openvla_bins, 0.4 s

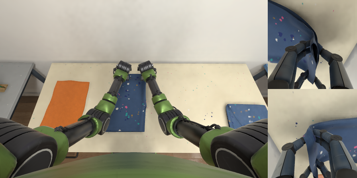R 72 -91 984, 0 45 90, 0 90 -45, 2, tips 0 -10 143, 12 9 145, -12 9 145. L -59 -91 984, 0 44 90, 1 -90 44, 0, tips 0 11 144, 12 -6 146, -12 -7 146. Base. Head 0 63. Camera 1723, 0 -45 -89

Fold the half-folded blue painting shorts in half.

128 135 101 140 127 128 0 128 128 128 128 128 128 128 128 128 128 134 101 140 128 128 0 128 128 128 128 128 128 128 128 128 128 128 128 128 128
